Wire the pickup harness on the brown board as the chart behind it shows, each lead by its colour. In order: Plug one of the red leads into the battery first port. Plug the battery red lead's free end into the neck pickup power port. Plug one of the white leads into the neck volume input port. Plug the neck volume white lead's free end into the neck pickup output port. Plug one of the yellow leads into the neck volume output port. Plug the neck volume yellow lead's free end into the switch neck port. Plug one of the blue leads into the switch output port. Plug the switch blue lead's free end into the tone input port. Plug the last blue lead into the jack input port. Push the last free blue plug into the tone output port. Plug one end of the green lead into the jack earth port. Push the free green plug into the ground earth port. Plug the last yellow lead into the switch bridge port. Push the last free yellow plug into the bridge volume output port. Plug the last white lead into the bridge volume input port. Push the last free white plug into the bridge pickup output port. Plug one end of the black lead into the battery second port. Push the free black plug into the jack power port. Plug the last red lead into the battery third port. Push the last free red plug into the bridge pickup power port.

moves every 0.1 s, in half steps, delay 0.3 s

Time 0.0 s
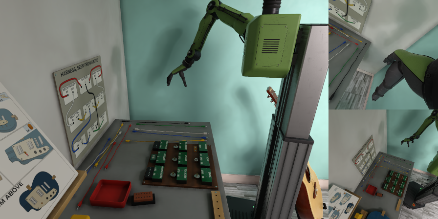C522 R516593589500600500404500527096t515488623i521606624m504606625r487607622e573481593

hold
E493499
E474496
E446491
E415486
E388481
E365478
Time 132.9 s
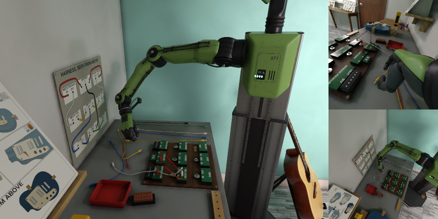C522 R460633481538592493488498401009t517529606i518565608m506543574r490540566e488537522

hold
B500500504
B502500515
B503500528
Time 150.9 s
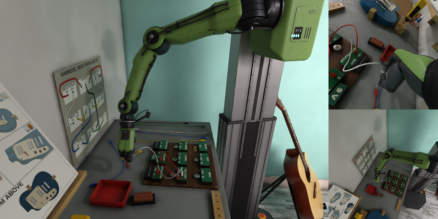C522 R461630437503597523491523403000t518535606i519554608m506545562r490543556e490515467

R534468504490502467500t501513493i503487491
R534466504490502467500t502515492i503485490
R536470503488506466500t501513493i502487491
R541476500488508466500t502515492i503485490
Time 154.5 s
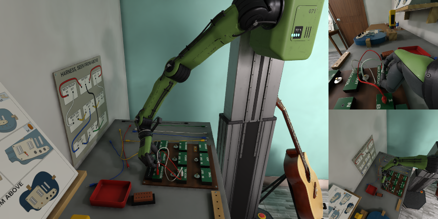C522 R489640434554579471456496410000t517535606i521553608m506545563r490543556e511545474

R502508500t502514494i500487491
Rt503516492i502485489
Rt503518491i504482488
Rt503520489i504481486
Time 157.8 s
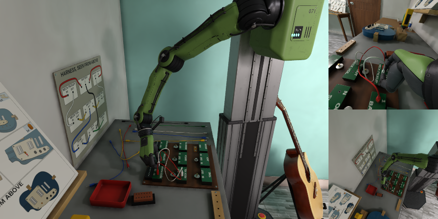C522 R489639434541591489476499403000t518535607i519554609m506545563r490543556e504535478

R502508500500506500500t501513493i503488492
Rt501515491i503486490
Rt502517490i504484489
Rt502519488i504482487
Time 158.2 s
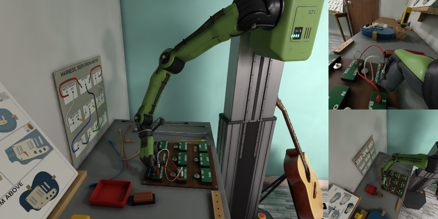C522 R488641434541590488473499404000t518535607i519554609m506545563r490543556e505537478

Rt502521487i504481486
R504504501t502522486i505480485
hold
R506504500
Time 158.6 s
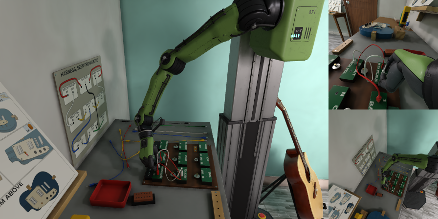C522 R488641434541590487472499404000t518535607i519554608m506545563r490543556e505537478

R504506501500502502500
hold
R506506500
hold
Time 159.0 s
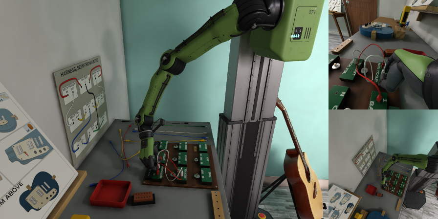C522 R488642434540590487471499404000t518535607i519554608m506545563r490543556e506538478

hold
hold
R508502502502498500500
R510498502500496500500
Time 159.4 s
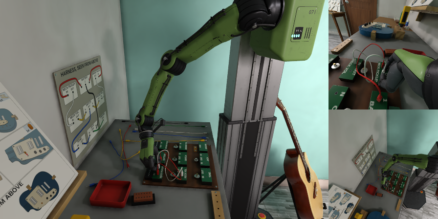C522 R488642434540591486471499404000t518535606i519554608m506545563r490543556e506538478

R510500502500498500500
R510502502500502500500
R507504504
R503504505
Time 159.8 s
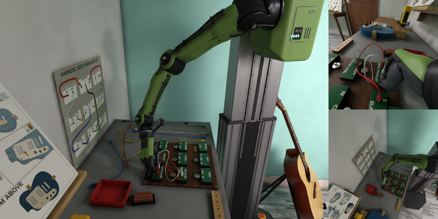C522 R488642434540591487473499404000t518535607i519554609m506545563r490543556e505537478

R501504502500502500500
R502504499500504500500
R505504497
R507504498502500500500
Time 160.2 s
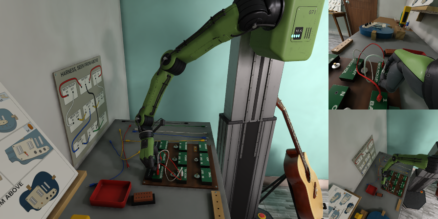C522 R488642434540591487472499404000t518535607i519554609m506545563r490543556e506538478

R508504500
R510504502500498500500
R508504502
R506504501
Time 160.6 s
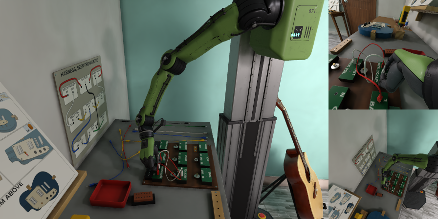C522 R488642434540591487470499405000t518535607i519554609m506545563r490543556e506538478

R506504501500502498500
hold
R506504501500500500500
hold
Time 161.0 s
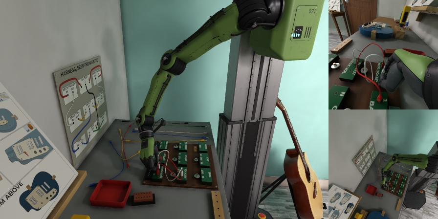C522 R488642434540591487470499405000t518535607i519554609m506545563r490543556e506538478

R506506501
R506510501500502498500
R505512503500506498500
R505514503500506500500
R505514503500506500500
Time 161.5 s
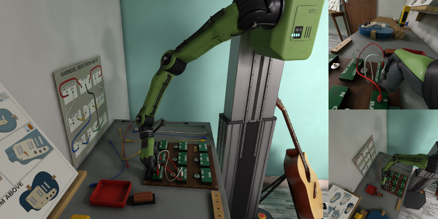C522 R488642434540591486470499404000t518535607i519554609m506545563r490543556e506538478

R505514503
R505514503502504500500
hold
hold
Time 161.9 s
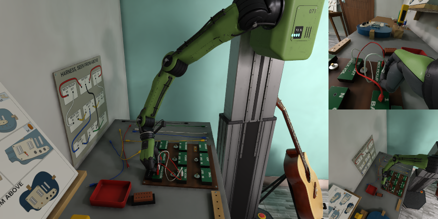C522 R488644434540590485467498406000t518535606i519554608m506545563r490543556e508540477

R503512503
hold
Rt501517491i504484490
R501506502t500506497i501494497
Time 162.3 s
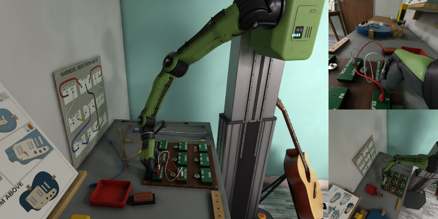C522 R488644434539591485466499406000t519535606i519554608m506545563r490543556e508540477

R501504502500500498500t500499500i500501500
R502502500t500497500i500502500
R500500502t500499500i500501500
R495494503t500498500i500502501
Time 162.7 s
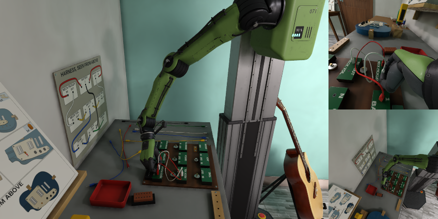C522 R488644434539591485466499406000t519534606i519554608m506545563r490543556e508540477

R490488506500498498500t499494501i498510501m500499502r500499502
R482484508i498510500m500499505r500499505
R473482510500500498500t499498501i499507500m500498507r500497506
R463480516500500500500t499502500i500501500m500499507r500498506
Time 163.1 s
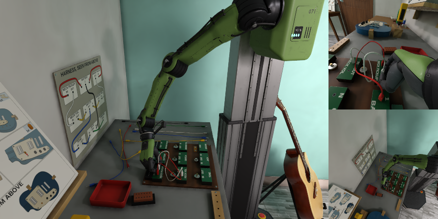C522 R488644435540590485466499406003t519533606i519556607m506545563r490543556e508540477

R452478519500500502500t499502500m500500506r500499505
R443474521499502504500
R436468525499502506500r500500502
R447468522m500500501
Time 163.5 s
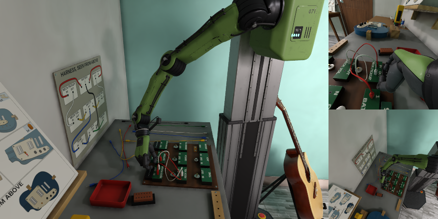C522 R482640437541590485467500406010t518528607i518565608m506543570r490540562e506538476

R475482510
hold
hold
R486484505
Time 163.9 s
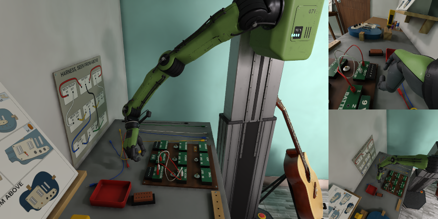C522 R468633442537591484466498406009t518529606i518564608m506543574r490540566e504538472

R470468511
R464458514502498499500
R464456514
R468458513500500498500
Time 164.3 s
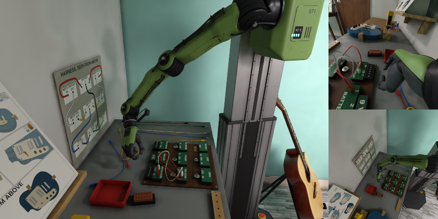C522 R467632443537591484465498406009t517529606i518564608m506543574r490540566e503537472

R475464508
R487480503500500498500
hold
hold
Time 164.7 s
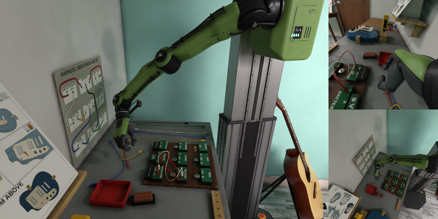C522 R459622446539591485466499406009t517529606i518564608m506543574r490540566e500534469

hold
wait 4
B503500497
B513500487
B526499473
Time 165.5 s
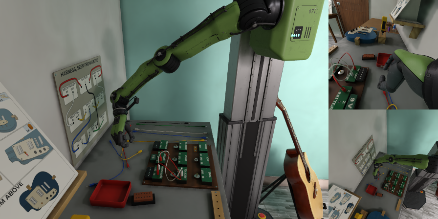C522 R458620446539591485466499406009t517529606i518564608m506543574r490540566e499533469

R503500497 B539499460
B549498450
R501500496 B556497442
B559497439
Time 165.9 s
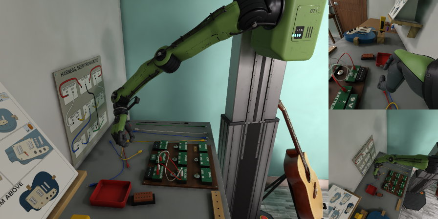C522 R458620448538591483461499408009t517529606i518564608m506543574r490540566e501533467

R498500502 B560497440
B556497442
B549497449
B540498460
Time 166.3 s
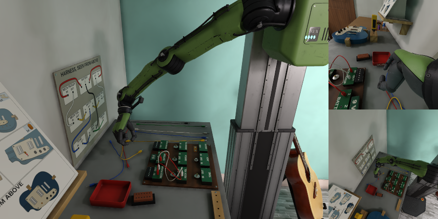C522 R458620449535591478447499415009t517529606i518564608m506543574r490540566e503533463

B528499474
R500500502 B514499487
B503500493
B499500489
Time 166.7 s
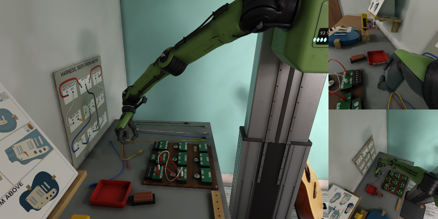C522 R458620451531591472434500425009t517529606i518564608m506543574r490540566e506533458

R503500504 B499500477
B500500464
R500500500 B500500454
B500500445
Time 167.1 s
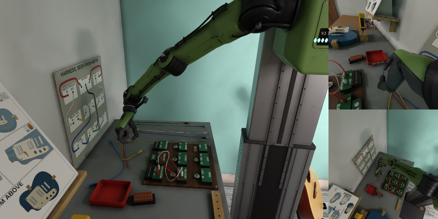C522 R459620454530591471431499428009t517529606i518564608m506543574r490540566e507533460

B500500438
R503500503 B500500432
B500500428
B500500424
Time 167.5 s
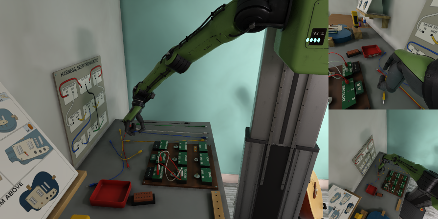C522 R466620475525591467421500439009t517529606i518564608m506543574r490540566e515533475

B500500423
B500500423
B500500426
B500500430
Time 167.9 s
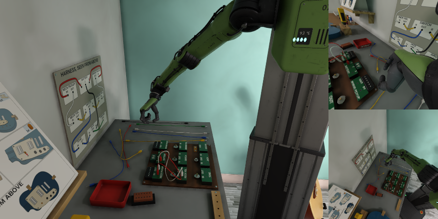C522 R481620502518591462411499455009t517529606i518564608m506543574r490540566e527533490

B500500436
B500500443
B500500452
B500500462
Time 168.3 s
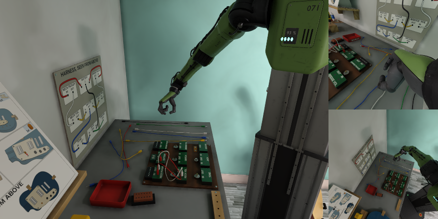C522 R506620531508591459402499479009t517529606i518564608m506543574r490540566e550533509

R498500499 B500500473
B500500484
R497500498
hold
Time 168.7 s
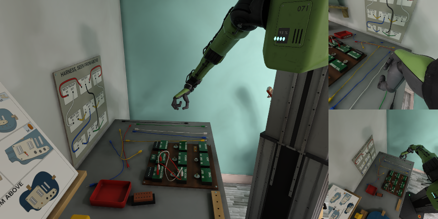C522 R521620543503591458400499492009t517529606i518564608m506543574r490540566e559533514

hold
hold
hold
R471498498506494505500
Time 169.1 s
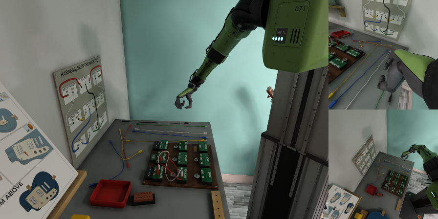C522 R525620545502591458400499494009t517529606i518564608m506543574r490540566e562533516

R437496497514488508500
R414494495520484510500
R405490496523482513500
R401486495525484514500
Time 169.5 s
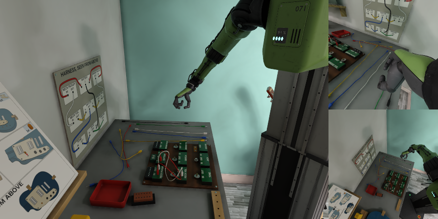C522 R520620545501592461400497491009t517529606i518564608m506543574r490540566e561533516

R401482495525484514500
R404480495526484515500
R403480492528486513500
R403478492529488515500
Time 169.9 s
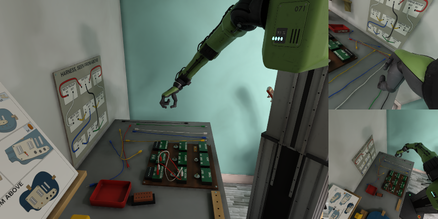C522 R499618544496597478403491477009t517529606i518564608m506543574r490540566e553528517

R405474493529488515500
R406472492529490515500
R410470490530490513500
R413466489532492514500
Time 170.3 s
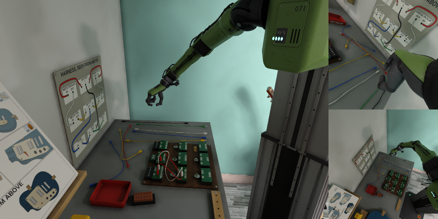C522 R477613544487599498407487465009t517529606i518564608m506543574r490540566e545523517

R416462489532494514500
R420458487532494514500
R422456486532494514500
R425452486532496514500
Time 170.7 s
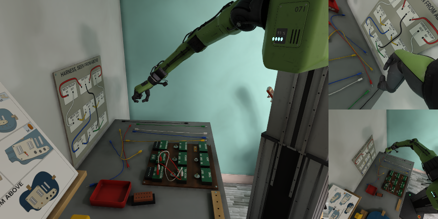C522 R455604542475594523412488455009t517529606i518564608m506543574r490540566e536517516

R429448484530498513500
R435446483530500513500
R442446484529500512500
R454450485526502509500
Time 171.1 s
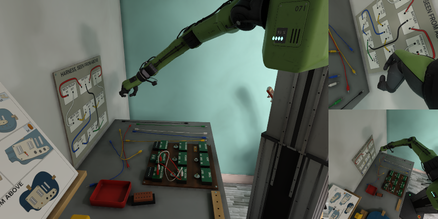C522 R440595540467585541414490450009t517529606i518564608m506543574r490540566e532514515

R464460488520502507500
R480478493511500506500
hold
R500500500
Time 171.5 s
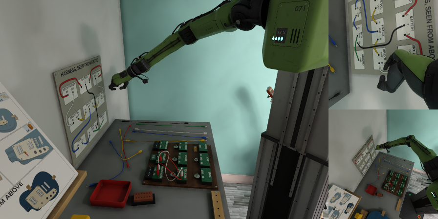C522 R428583537461572557414494449009t517529606i518564608m506543574r490540566e527509514

R500500500500500500500
hold
R501506498e500504500
R501516498e500516500
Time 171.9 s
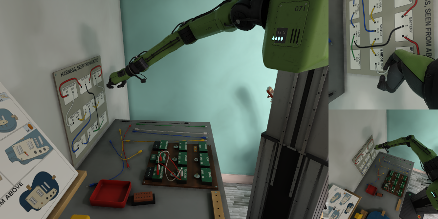C522 R426582537460570559414495448009t517529606i518564608m506543574r490540566e526509514

R500528500e500528500
R499538502e500540500
R499548502e503550500
R498554499e507562498
R498552499e506558499
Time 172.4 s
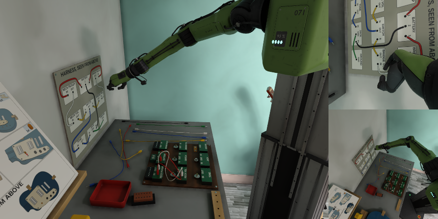C522 R426586537460570559414495448009t517529606i518564608m506543574r490540566e526515514

R498544499e501546498
R498544499e500544500
R498544499e500544500
R498544499e500544500
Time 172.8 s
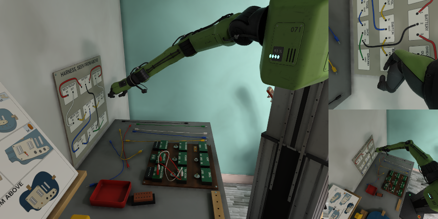C522 R426597537459569559415494448009t517529606i518564608m506543574r490540566e527525514

R498544499e500546500
R499544502e500544500
R499544502e500544500
R498544499e500546500
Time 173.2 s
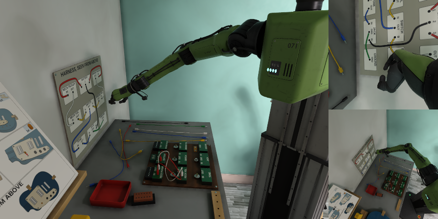C522 R426608537459569559415494448009t517529606i518564608m506543574r490540566e527537514

R498546499e500546500
R498544499e500544500
R498540499e499538502
R498534499e494528501
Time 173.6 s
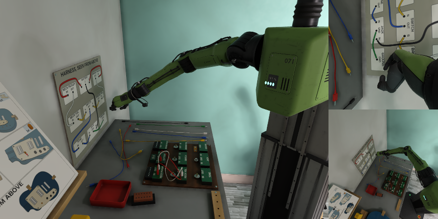C522 R426618537459569559415494448009t517529606i518564608m506543574r490540566e527547514

R500522500e494518501
R502510501e497508500
hold
hold
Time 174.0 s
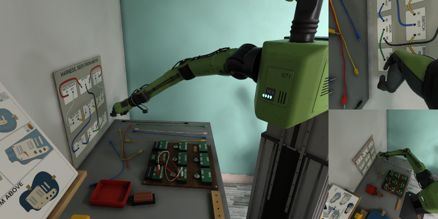C522 R426625537460570559415495448009t517529606i518564608m506543574r490540566e526553514

hold
hold
R500488497500510500500
R501474496501522498500
